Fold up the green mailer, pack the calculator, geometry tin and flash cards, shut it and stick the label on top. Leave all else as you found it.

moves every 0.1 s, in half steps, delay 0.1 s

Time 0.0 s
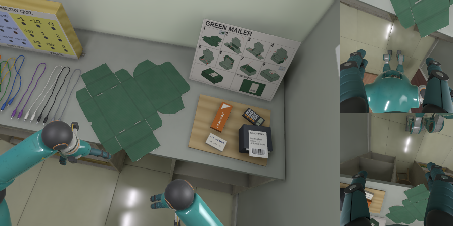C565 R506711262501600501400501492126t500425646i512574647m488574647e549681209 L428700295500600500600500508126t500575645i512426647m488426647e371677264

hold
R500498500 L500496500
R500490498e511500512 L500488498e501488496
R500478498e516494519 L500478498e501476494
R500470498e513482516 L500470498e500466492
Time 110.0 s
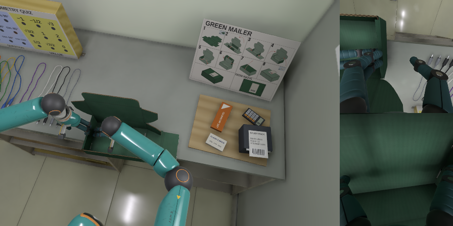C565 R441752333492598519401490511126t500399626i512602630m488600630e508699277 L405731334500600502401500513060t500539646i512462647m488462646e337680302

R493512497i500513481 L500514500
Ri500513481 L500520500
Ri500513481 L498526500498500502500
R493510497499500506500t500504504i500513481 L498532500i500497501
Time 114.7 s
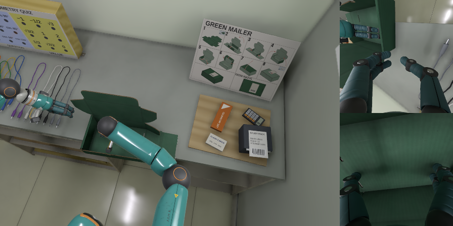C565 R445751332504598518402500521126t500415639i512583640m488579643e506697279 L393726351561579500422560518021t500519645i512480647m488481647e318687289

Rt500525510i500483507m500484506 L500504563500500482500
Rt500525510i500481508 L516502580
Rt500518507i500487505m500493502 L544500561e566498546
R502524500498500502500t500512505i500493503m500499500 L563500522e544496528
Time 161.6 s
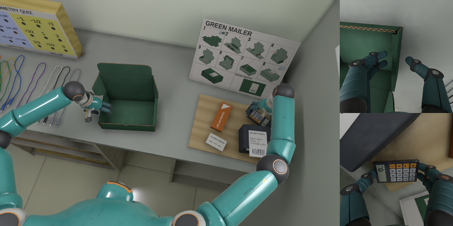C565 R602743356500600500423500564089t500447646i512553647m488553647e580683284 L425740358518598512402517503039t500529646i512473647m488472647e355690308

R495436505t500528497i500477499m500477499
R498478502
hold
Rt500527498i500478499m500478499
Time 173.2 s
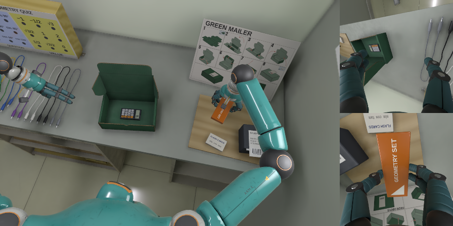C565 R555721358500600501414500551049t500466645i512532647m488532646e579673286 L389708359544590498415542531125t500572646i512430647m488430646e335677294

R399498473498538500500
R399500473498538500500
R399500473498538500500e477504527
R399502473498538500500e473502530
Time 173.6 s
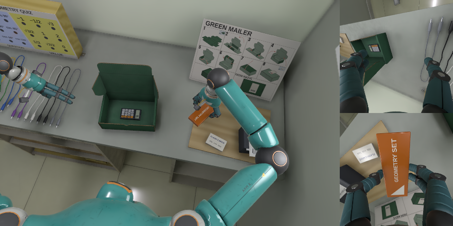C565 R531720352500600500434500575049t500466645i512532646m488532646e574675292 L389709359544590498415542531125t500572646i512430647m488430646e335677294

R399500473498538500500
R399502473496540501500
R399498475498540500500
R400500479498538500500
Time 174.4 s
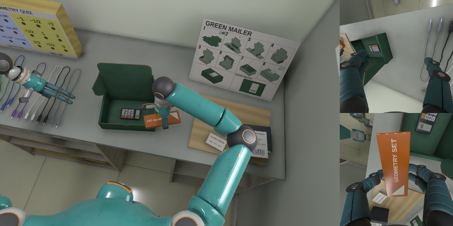C565 R489720343500600500481500598049t500466645i512532646m488532646e555678308 L389709359544590498415542531125t500572646i512430647m488430646e335677294

R396510529500526500500
R400514540500520502500
R408520551500516502500
R426536559
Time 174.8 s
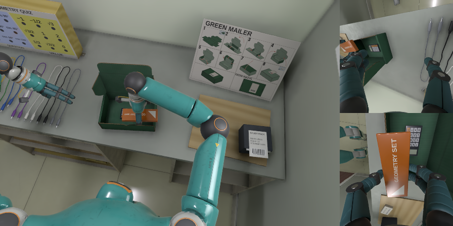C565 R466723349500600500499500600049t500466645i512532646m488532646e534680317 L389709359544590498415542531125t500572646i512430647m488430646e335677294

R446556559
R474580542e458526502
R494596522502500500500
R504580507
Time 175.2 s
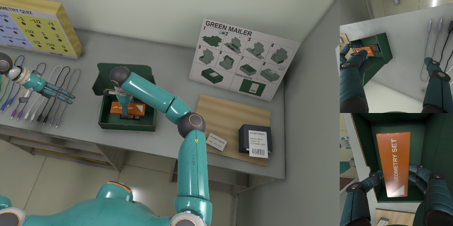C565 R454734360500600499503501600049t500466645i512532646m488532646e517683319 L389709359544590498415542531125t500572646i512430647m488430646e335678294

R502550502t500517496i500486497m500486497
R502524500t500506499i500495499m500495499
Rt500499500i500501500m500501500
Rt500498500i500502500m500502500
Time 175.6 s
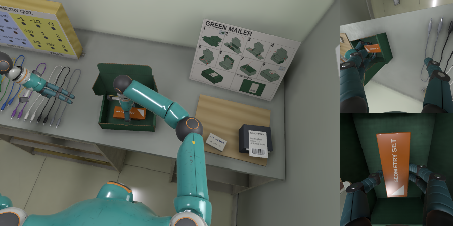C565 R454747361500600500503500600050t500465645i512532647m488532646e517689318 L389709359544590498415542531125t500572646i512430647m488430646e335677294

Rt500498500i500503500m500503500
Rt500497500i500504500m500504500
Rt500494500i500507500m500507500
Rt500496500
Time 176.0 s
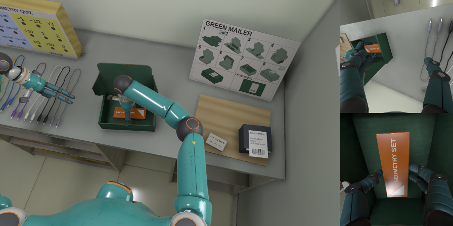C565 R454747361500600500503500600057t500461645i512536647m488536646e517689318 L389709359544590498415542531125t500572646i512430647m488430646e335678294

hold
hold
hold
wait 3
R498474500
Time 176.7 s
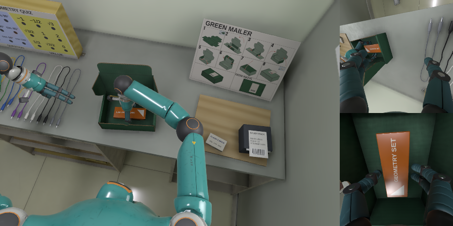C565 R454747361500600500503500600065t500458645i512540647m488540646e517689318 L389709359544590498415542531125t500572646i512430647m488430646e335678294

R498446500
R500418500
R506406491
R524420465
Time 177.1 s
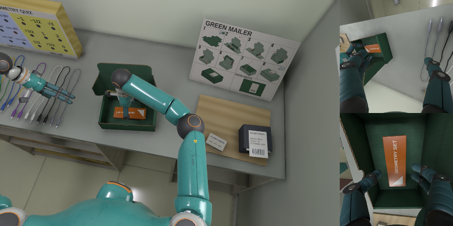C565 R454734360500600500503500600065t500458645i512540647m488540646e517684319 L389709359544590498415542531125t500572646i512430647m488430646e335678294

R545446436e574480492
R570468429498504500500
R585478436498508500500e601484476
R597488453498510498500e604474467
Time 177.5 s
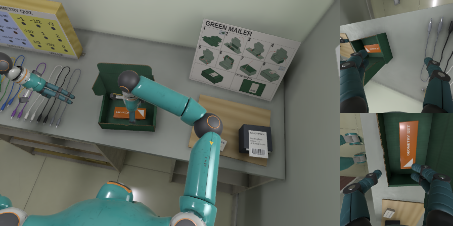C565 R466723348500600500505500600065t500458645i512540647m488540646e531679317 L389709359544590498415542531125t500572646i512430647m488430646e335677294

R604492467498512498500e600478460
R607496473498514500500
R607498475498516500500t500499500i500501500m500501500
R608502477500518498500
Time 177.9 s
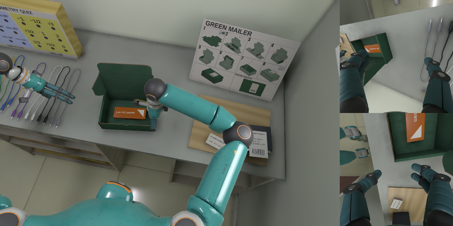C565 R488721341499600500515500599065t500458645i512540647m488541646e553675309 L389709359544590498415542531125t500572646i512430647m488430646e335678294

R606506477500518498500
R606510477500518498500
R606512477500520500500
R606512477498520500500
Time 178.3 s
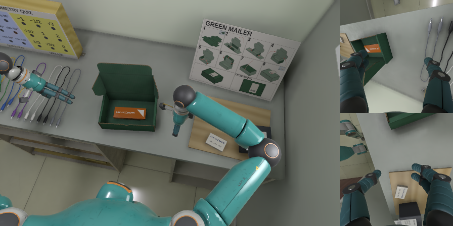C565 R512722337500600501528499596066t500457645i512541646m488541646e572674295 L389709359544590498415542531125t500572646i512430647m488430646e335677294

R606512477500518500500
R606512477500518498500
R606512477500520498500
R602520480500520500500
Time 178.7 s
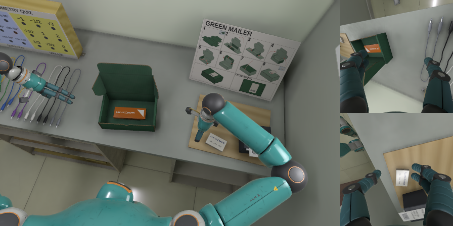C565 R535725332500600500542500591066t500457645i512541646m488541646e584670277 L389709359544590498415542531125t500572646i512430647m488430646e335677294

R594536482500518500500
R565564487500512498500e513490463
R531584494
R510560498
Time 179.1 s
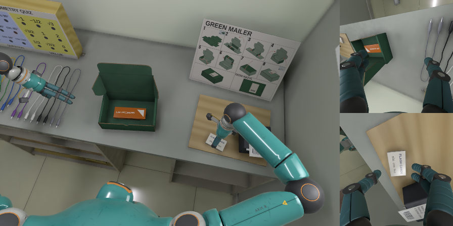C565 R552736328500600500552500586067t500457645i512541646m488541646e590665264 L389709359544590498415542531125t500572646i512430647m488430646e335677294

R502522500
hold
hold
R500520500500496500500t500499500i500501500m500501500
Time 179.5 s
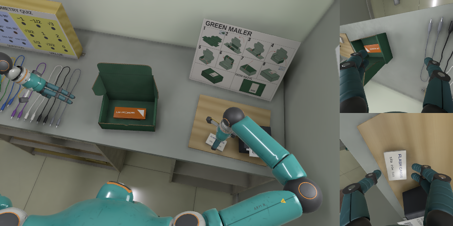C565 R552741328500600500551500586067t500457645i512541646m488541646e590667264 L389709359544590498415542531125t500572646i512430647m488430646e335677294

R500538502500494500500
R500540502500496500500
R500528500
R502516500
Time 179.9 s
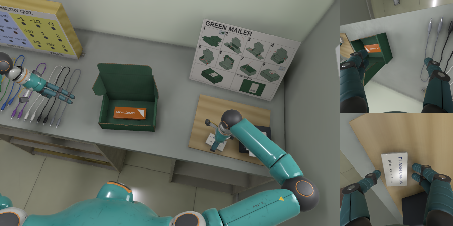C565 R552748329500600500549500587068t500457645i512542646m488542646e590670265 L389709359544590498415542531125t500572646i512430647m488430646e335678294

hold
R500502500
Rt500504500i500496500m500496500
Rt500512500i500488500m500488500
Rt500512500
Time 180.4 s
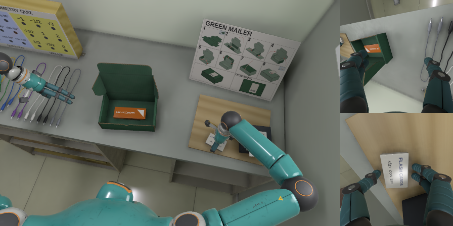C565 R552749329500600500549500587067t500457645i512541646m488541646e590671265 L389709359544590498415542531125t500572646i512430647m488430646e335677294

Rt500502500i500497500m500498500
Rt500507498i500494499m500494499
Rt500513497i500489498m500490498
Rt500516496i500487498m500487498
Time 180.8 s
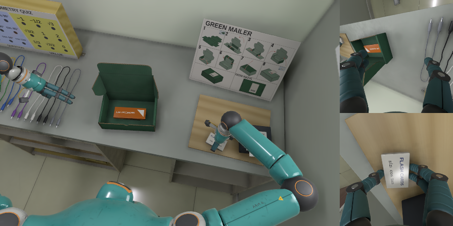C565 R553749329500600500549500587052t500466645i512535646m488535646e590671265 L389709359544590498415542531125t500572646i512430647m488430646e335678294

Rm500487498
Rt500515497i500486498m500485498
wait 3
R500498498
R500480498
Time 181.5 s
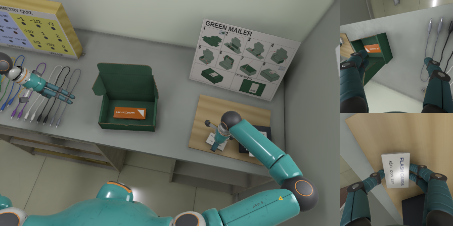C565 R553749329500600500549500587048t500468645i512533646m488533646e590671265 L389709359544590498415542531125t500572646i512430647m488430646e335678294

R498454500
R498420502
R498406502
R500436500
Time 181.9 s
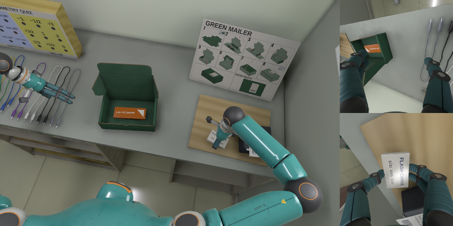C565 R552737329500600500549500587048t500467645i512533646m488533647e590667264 L389709359544590498415542531125t500572646i512430647m488430646e335677294

hold
R500500500
hold
R498492500
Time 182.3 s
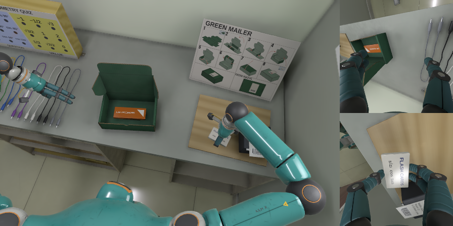C565 R552732328500600500549500587048t500467645i512533646m488533647e590664263 L389709359544590498415542531125t500572646i512430647m488430646e335678294

R488458502500498500500
R473430507500496500500
R442444513500490500500
R412476517498482500500
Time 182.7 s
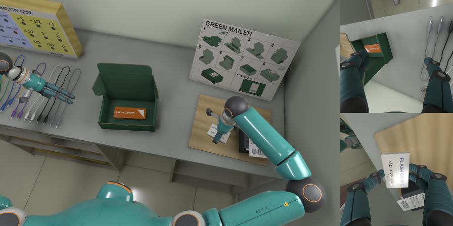C565 R548722329500600500547500588048t500467645i512533646m488533647e589663264 L389708359544590498415542531125t500572646i512430647m488430646e335677294

R400496520498480500500e470528575
R398500522500482500500e462524577
R396500520500482502500
R396502520500482502500
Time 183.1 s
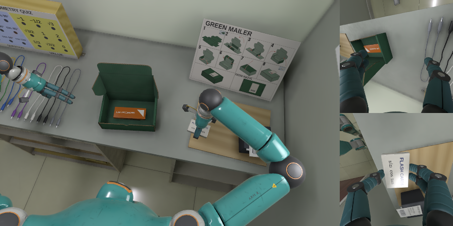C565 R526720334500600500534500594048t500467645i512533646m488533647e583668280 L389708359544590498415542531125t500572646i512430647m488430646e335678294

R398504522500482500500
R396500522500482500500
R396500522500482502500
R399502524500482502500
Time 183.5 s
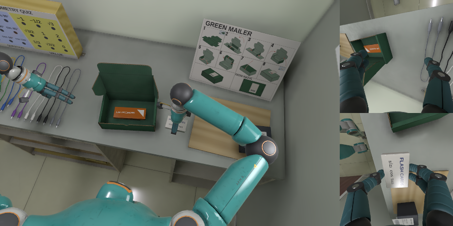C565 R504720338500600500521500598048t500467645i512533646m488533647e570673297 L389709359544590498415542531125t500572646i512430647m488430646e335677294

R399504526500484502500
R399506528500488500500e415502553
R399508528500490500500
R400508532500490502500
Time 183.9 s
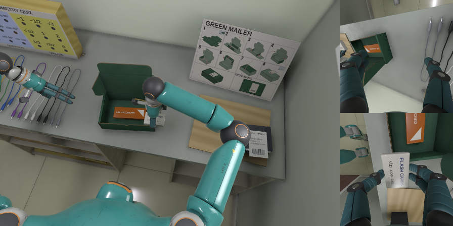C565 R482721344500600500510500599048t500467645i512533646m488533647e552676310 L389709359544590498415542531125t500572646i512430647m488430646e335677294

R403512537500492502500
R409516546502492502500
R422526558
R439542563
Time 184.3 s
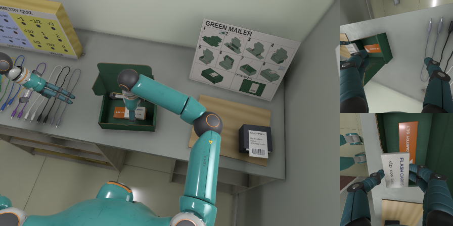C565 R461724352500600499503501600048t500467645i512533646m488533647e531677317 L389709359544590498415542531125t500572646i512430647m488430646e335677294

R465568548
R489588527
R502576510
R502546502t500512497i500490498m500490498e502518498
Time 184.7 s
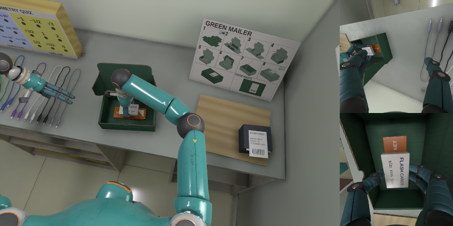C565 R454739361500600499503501600048t500467645i512533646m488533647e517683319 L389709359544590498415542531125t500572646i512430647m488430646e335677294

R502520500t500504499i500497499m500496499e504504499
Rt500499500i500501500m500501500e502500502
Rt500498500i500502500m500502500
Rt500497500i500503500m500503500
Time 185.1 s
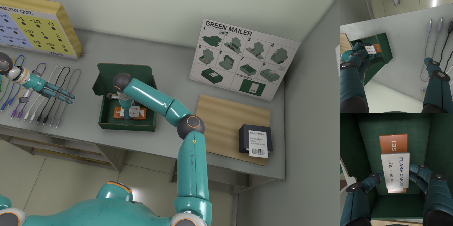C565 R454743361500600500503500600052t500465645i512534646m488534646e518685318 L389709359544590498415542531125t500572646i512430647m488430646e335678294

Rt500496500i500504500m500504500
Rt500494500i500505500m500505500
hold
hold
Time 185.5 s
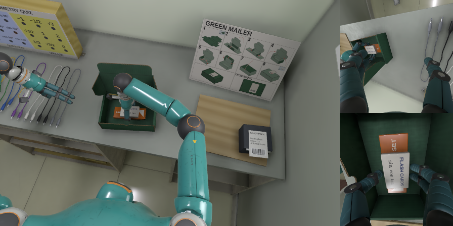C565 R454743361500600500503500600061t500460645i512538646m488538646e518685318 L389709359544590498415542531125t500572646i512430647m488430646e335677294

Rt500499500
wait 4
R500476500 L513510524507510496500
R500448500 L526520548513520491500
R502426500500498500500 L532526559516524489500
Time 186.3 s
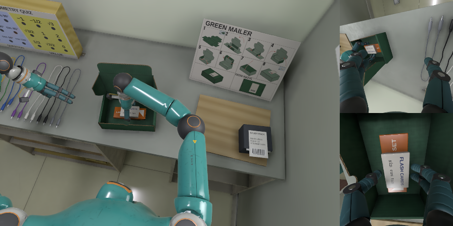C565 R454739361500600500503500600063t500459645i512539646m488540646e518683319 L391710362546589499417543537125t500572646i512430647m488430646e339680298

R503420495502494500500t500504500i500496500m500496500 L532524559516524489500
R505440493506484499500t500505500i500495500m500495500 L532522557517524491500
R505472493508472500500t500505500i500495500m500495500 L531524555517524491500
R507488495511466502500t500505500i500495500m500495500 L530526557518524488500
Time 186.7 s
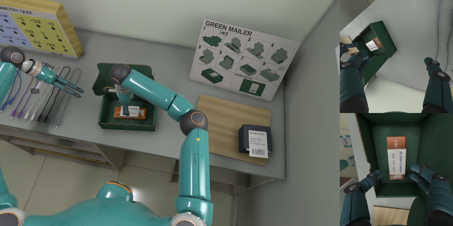C565 R455726360500600502498498600058t500462645i512537646m488537646e520677319 L397714374552585500428544554125t500572646i512430647m488430646e347682304

R507490495511464502500t500505500i500495500m500495500 L527522556516522489500
R507490493511464502500t500501500i500499500m500499500 L519512533511514494500
R507490493510466500500t500508498i500494499m500494499 L506504511
R507490493510466500500t500502500i500498500m500498500e528490497
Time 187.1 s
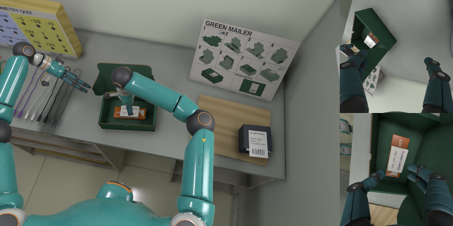C565 R456724359497600510471490595048t500467645i512532646m488532646e525676319 L403719384558581500441542569125t500572646i512430647m488430646e359684311

R506490491511464502500t500508499i500494499m500494499e529490494
R509492492511464502500t500499501i500501501m500500501
R509490492513466502500t500498501
R509494492511466502500
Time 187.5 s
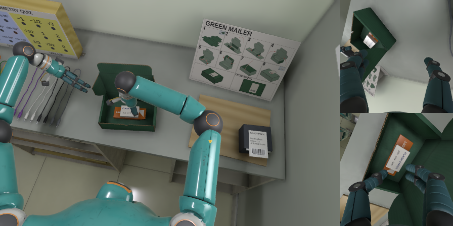C565 R458721357492598517445481581040t500472645i512529646m488529646e533675317 L403718384558582501441542569125t500572646i512430647m488430646e359684311

R509490492511466502500m500501500
R509490492511466502500
R509492492511466502500
R509492494510464500500
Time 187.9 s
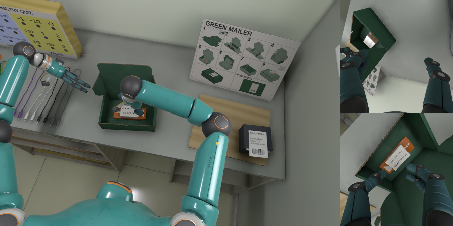C565 R459719356487597522428476565043t500469646i512530647m488530647e538675316 L403719384558582501441542569125t500572646i512430647m488430646e359684311

R509492496510464500500
R509492496511466502500
R509490494511466502500
R509490496513466502500e528494488
